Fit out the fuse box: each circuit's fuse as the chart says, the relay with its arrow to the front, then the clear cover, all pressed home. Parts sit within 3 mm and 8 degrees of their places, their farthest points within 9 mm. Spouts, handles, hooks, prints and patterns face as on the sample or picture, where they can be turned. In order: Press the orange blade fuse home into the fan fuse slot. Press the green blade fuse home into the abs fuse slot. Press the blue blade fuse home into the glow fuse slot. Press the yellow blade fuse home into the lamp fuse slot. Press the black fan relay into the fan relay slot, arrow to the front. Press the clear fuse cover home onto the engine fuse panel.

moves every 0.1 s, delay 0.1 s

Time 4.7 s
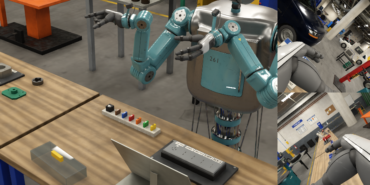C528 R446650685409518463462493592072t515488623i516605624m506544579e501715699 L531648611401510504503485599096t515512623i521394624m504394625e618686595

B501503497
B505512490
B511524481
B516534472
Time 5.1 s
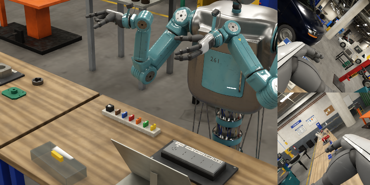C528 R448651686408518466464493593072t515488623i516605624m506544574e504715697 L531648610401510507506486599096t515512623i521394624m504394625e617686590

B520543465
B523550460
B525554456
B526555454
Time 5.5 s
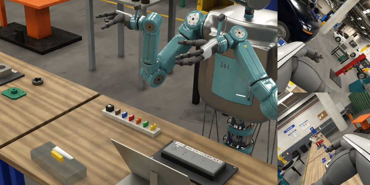C528 R457651685405518476474493596072t515488623i516605624m506544574e512715692 L532648600402510517516485598096t515512623i521394624m504394625e616686575

B526554455
B524550458
B521545463
B517537469
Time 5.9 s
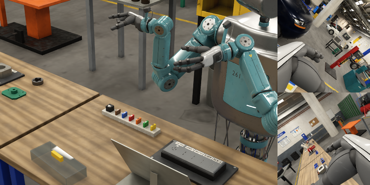C528 R469650682402518489488493599072t515488623i516605624m506544574e524715682 L532648588405510531529485595096t515512623i521394624m504394625e611686551

B513528477
B508517486
hold
hold
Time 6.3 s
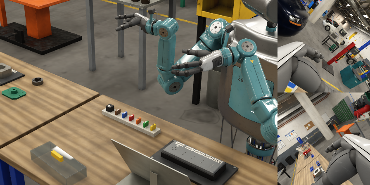C528 R474650680402518495494493600072t515488623i516605624m506544574e530715675 L531648582407510537535485593096t515512623i521394624m504394625e607686539

hold
hold
hold
hold
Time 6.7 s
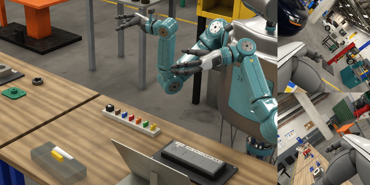C528 R474650680402518495494493600072t515488623i516605624m506544574e530715675 L531648583407510536535485593096t515512623i521394624m504394625e607686539

hold
hold
R498501498501499499500
R495503495503497497500
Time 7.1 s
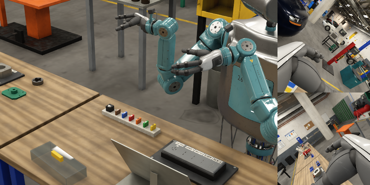C528 R474651680402518495494493600072t515488623i516605624m506544574e530715675 L531648583407510536535485593096t515512623i521394624m504394625e607686539

R491506492506495495500
R486510488509492493500
R482514484512489491500e500502512
R480520480515486488500e500502515
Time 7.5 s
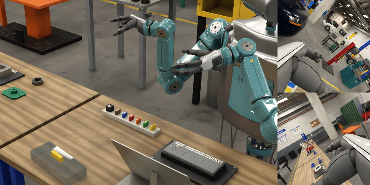C528 R469654676404527488484484597072t515488623i516605624m506544574e531715676 L531648583407510536535485593096t515512623i521394624m504394625e607686539

R478525476517483486500e501502515
R478531474519480484500e501502516
R479537472521478482500e501502518
R481543472521476481500e502502519
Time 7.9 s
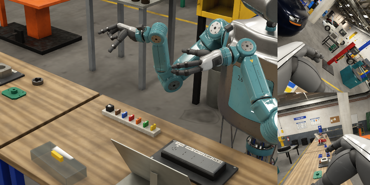C528 R461667665418551476455466582072t515488623i516605624m506544574e531716683 L531648583407510536535485593096t515512623i521394624m504394625e607686539

R485549472521473480500e503502521
R491554474520471480500e503502522
R496556477519470480500e503501523
R502557480517468480500e503499524
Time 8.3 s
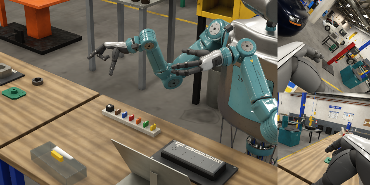C528 R456692652452582469415466540072t515488623i516605624m506544574e532717693 L531648583407510536535485593096t515512623i521394624m504394625e607686539

R508556484514467480500e503498524
R514553488511467480500e504497524
R519549492508467481500e504496524
R522543496504468483500e504495524
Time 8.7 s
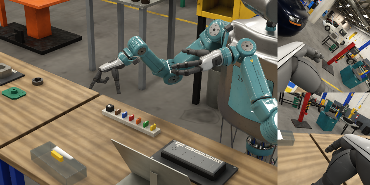C528 R462713647488595472401486496072t515488623i516605624m506544574e533716701 L531648583407510536535485593096t515512623i521394624m504394625e607686539

R524536498500470484500e503495523
R524528500497473486500e503494521
R523521503494475487500e503493520
R522515505492478489500e503493519
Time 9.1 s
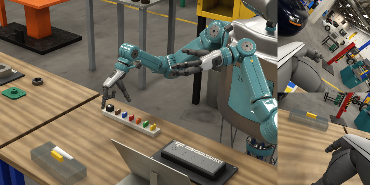C528 R474728647524593473413508451072t515488623i516605624m506544574e534713713 L531648583407510536535485593096t515512623i521394624m504394625e607686539

R520509505490481491500e503493517
R517504505489484492500e502493515
R513500505489487493500e501492513
R510498505490490494500e501493511
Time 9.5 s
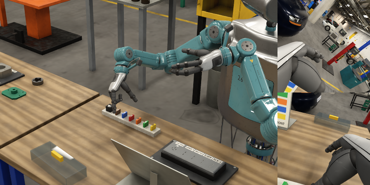C528 R482730649540586469427509432072t515488623i516605624m506544574e535711718 L531648583407510536535485593096t515512623i521394624m504394625e607686539

R508496505490492496500e501494510
R506495505491494497500e501495509
R504495504493495498500e501496507
R502496503494497499500e500496504
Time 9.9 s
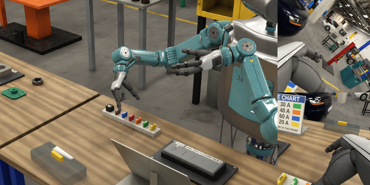C528 R485728650548579462436503423072t515488623i516605624m506544574e536708723 L531648583407510536535485593096t515512623i521394624m504394625e607686539

R501498502496498499500e501498503
hold
hold
hold
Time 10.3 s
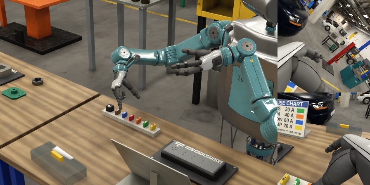C528 R486727651550577460438500422072t515488623i516605624m506544574e536707724 L531648583407510536535485593096t515512623i521394624m504394625e607686539

hold
R503504500t500503501i500492502
R506508500t500508501i500487501
R508510499t500511501i500484501
R508510499t500511501i500488500
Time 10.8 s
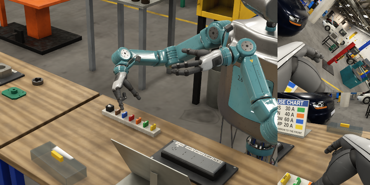C528 R487729651550577460438500422062t515493624i516595626m506544574e538709725 L531648583407510536535485593096t515512623i521394624m504394625e607686539

R508511500t500512500i500488500
R507511500t500512500i500487500
R507511500t500511500i500488500
R507511499t500511500i500495500
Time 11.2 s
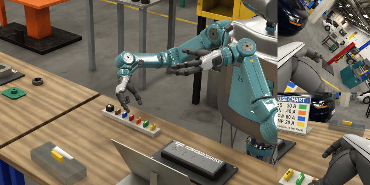C528 R490733651550577460438500422043t515505625i516582625m506544574e540710725 L531648583407510536535485593096t515512623i521394624m504394625e607686539

R507510499t500511500i500496500
R507510500500501500500t500503500i500495500
R506511500t501516498i502480496m500500497
R505512500t500501500i499499500m501500500
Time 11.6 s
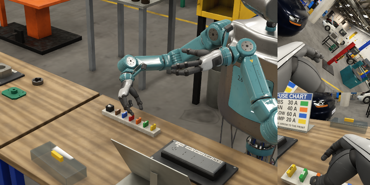C528 R493738651550577460437500422027t515517625i516574625m506544574e544712726 L531648583407510536535485593096t515512623i521394624m504394625e607686539

R503513500t500507499i500496499m501500500
R502513500t499497501i498510502m500500502
R502513500
R501513500
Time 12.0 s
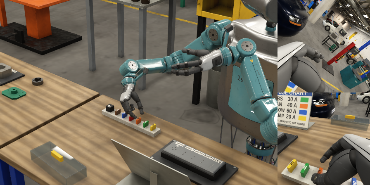C528 R495744651550577459437500422020t515522624i515570625m507543574e546715726 L531648583407510536535485593096t515512623i521394624m504394625e607686539

R500512500t500499500
R500511500
R500507500
hold
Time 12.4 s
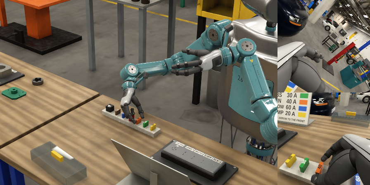C528 R495749651550577460437500422023t515520625i515573626m506544575e547716725 L531648583407510536535485593096t515512623i521394624m504394625e607686539

hold
Rt500504500i500496500
R499499499500499500500t500506500i500494500
Rt500506500i500494500
R500500500t500505500i500493500
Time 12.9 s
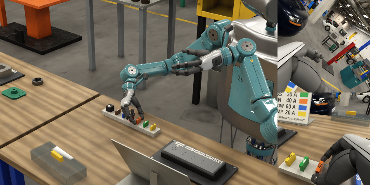C528 R495749650550577460438500422018t515524625i515569626m506544575e546716724 L531648583407510536535485593096t515512623i521394624m504394625e607686539

Rt500500499i500493500
Rt500499500i500496500
Rt501513497i502487496m500500498
R500499500t502527492i504477491m500500497
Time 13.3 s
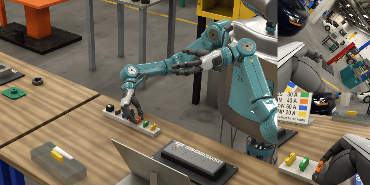C528 R495749651550577460438500422016t515523625i515565626m506544575e546716724 L531648583407510536535485593096t515512623i521394624m504394625e607686539

R500493500t504537486i506469486
R500486500m500500497
R500476500i506469486m500500497
R502469497m500500497
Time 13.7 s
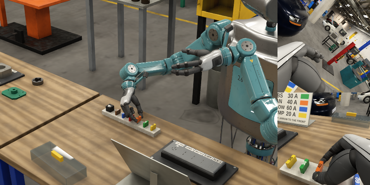C528 R495745651550577460438500422012t515526624i515564625m506544571e546714726 L531648583407510536535485593096t515512623i521394624m504394625e607686539

R512467485m500500497
R523471471
R532482460m500500497
R536493454
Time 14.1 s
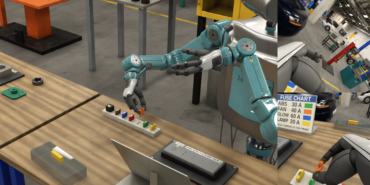C528 R501732642550577460438500422012t515527624i515564625m507544568e544713726 L531648583407510536535485593096t515512623i521394624m504394625e607686539

R538498452m500500497
R539499451
R539499451m500500497e503518471
R538499451e504520466
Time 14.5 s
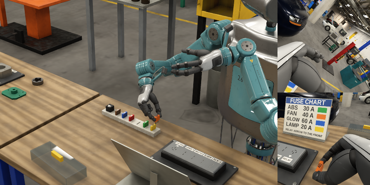C528 R518731622550577460438500422012t515527624i515564625m507544565e545719716 L531648583407510536535485593096t515512623i521394624m504394625e607686539

R538499452
R538499452
R538499452500501500500
R538499452
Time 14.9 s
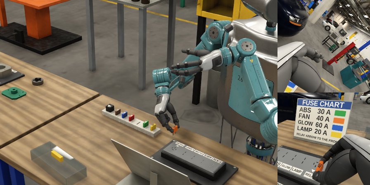C528 R534731601550577460438500422012t515527624i515564625m507544563e547727699 L531648583407510536535485593096t515512623i521394624m504394625e607686539

R539499451
R538499452
R537499453e511504456
R535500456e500497464
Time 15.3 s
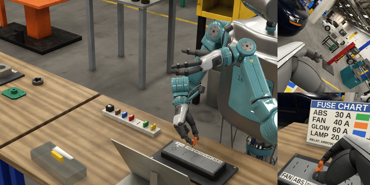C528 R551730581550577460437501422012t515527624i515564625m507544563e552730680 L531648583407510536535485593096t515512623i521394624m504394625e607686539

R528504465e490492476
R519510476e489492487
R509516488e495497498
R503518497e501502504
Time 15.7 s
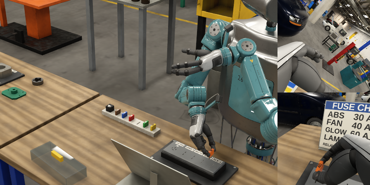C528 R562733567550577460437500422012t515527624i515564625m507544563e549728672 L531648583407510536535485593096t515512623i521394624m504394625e607686539

R500512501
hold
hold
R500500500
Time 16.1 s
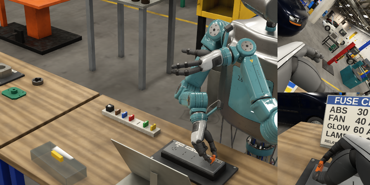C528 R562737567550577460437500422012t515527624i515564625m507544563e549728674 L531648583407510536535485593096t515512623i521394624m504394625e607686539

hold
R500501499
R500503499499500499500
R500504499
R500504500
R500503500
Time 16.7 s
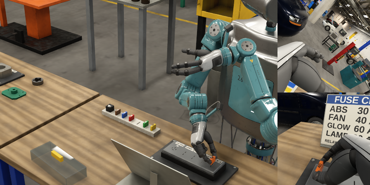C528 R562738567551576459437500422012t515527624i515564625m507544563e550729674 L531648583407510536535485593096t515512623i521394624m504394625e607686539

R500504501
R500505501499500501500
R500506501
R500508502
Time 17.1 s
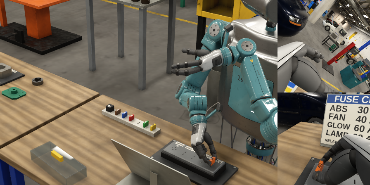C528 R562740567550576458437498422012t516527624i515564625m507544563e551729675 L531648583407510536535485593096t515512623i521394624m504394625e607686539

R500509501
R500509501
hold
hold
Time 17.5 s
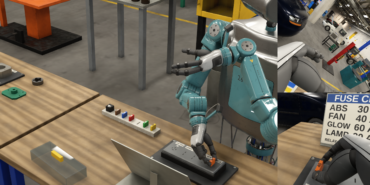C528 R562741567550575458437498422012t517527624i515564625m507544563e551729676 L531648583407510536535485593096t515512623i521394624m504394625e607686539

R500502500t501526491i504476490m500501500
R500499499t500509498i501491498
R501498499t500499500i500501500m500499500
Rt501499500i500501500m500499500
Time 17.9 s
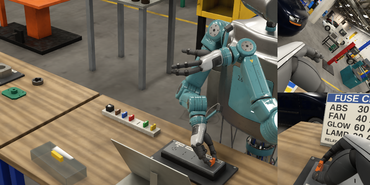C528 R562740567550576459437499422014t516526624i515564626m507545563e551729675 L531648583407510536535485593096t515512623i521394624m504394625e607686539

Rt501498500i500501500
R500498500t501498500i500502500
R500493500t500495500i500505500m500500502
R501487501t500494500i501509500m500500506
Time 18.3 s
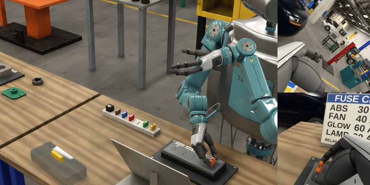C528 R562739567550576458437499422018t516523625i515568626m507544563e551729675 L531648583407510536535485593096t515512623i521394624m504394625e607686539

R506487508t499496500i500506500m500501507
R510491515t499499500m500500506
R510500514m499500506
R507507509
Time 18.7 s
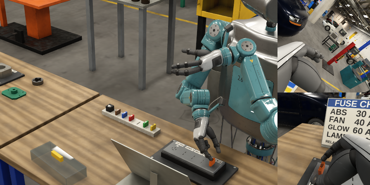C528 R565735571550576458437499422025t516519625i515574626m507544570e551729676 L531648583407510536535485593096t515512623i521394624m504394625e607686539

R503511505
R500513504500500500500
R499517504i499498499
R499520504
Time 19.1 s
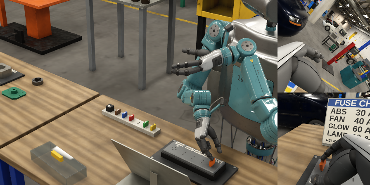C528 R566737573549575456437496422026t515519625i517577626m506543574e552731680 L531648583407510536535485593096t515512623i521394624m504394625e607686539

R500522504
R500524505i498495500
R500522504i496494500
R499521504i495494500
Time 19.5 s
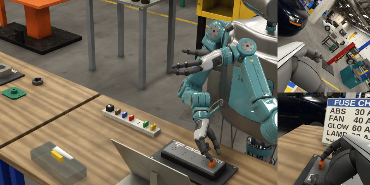C528 R565739573549574454437493423026t515519625i519577625m506543574e553731683 L531648583407510536535485593096t515512623i521394624m504394625e607686539

hold
Ri494493499
Ri494492499
Ri494492499
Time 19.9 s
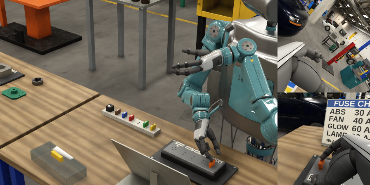C528 R565739573549574453437492422026t515519625i518576626m506543574e553731684 L531648583407510536535485593096t515512623i521394624m504394625e607686539

Ri494491499
R500515504i494491499
R500505504i494491499
R496492507i495490499
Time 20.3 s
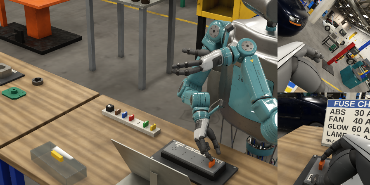C528 R565738574549574454437493422025t515519625i516576626m506543574e553731683 L531648583407510536535485593096t515512623i521394624m504394625e607686539

R489479514
R479474523501500498500i499500500m500500501e477488515
R468489536500500497500i500505500
R461501543499500497500
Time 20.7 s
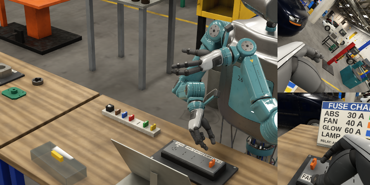C528 R559731581550575457437498422022t515519625i514569625m506543574e548729685 L531648583407510536535485593096t515512623i521394624m504394625e607686539

R459505546498500497500i501504500
R460506546498500497500
R460506546499499497500
R459506545499499497500
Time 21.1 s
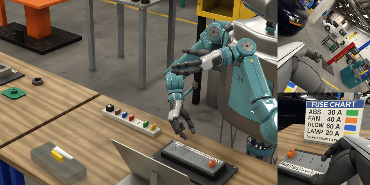C528 R540733603554572456437499422024t515520625i515574625m506543574e539716714 L531648583407510536535485593096t515512623i521394624m504394625e607686539

R459506545498500497500
R460506546498500497500
R460506546498500497500
R460505545e504479523
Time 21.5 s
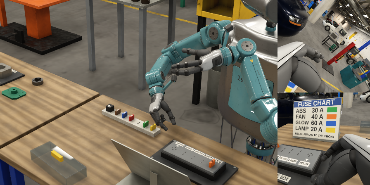C528 R524735620556569454437499422024t515520625i515574625m506543574e537705728 L531648583407510536535485593096t515512623i521394624m504394625e607686539

R460505545499500497500
R464507542498500497500
R469510536498499498500
R478515526499499498500
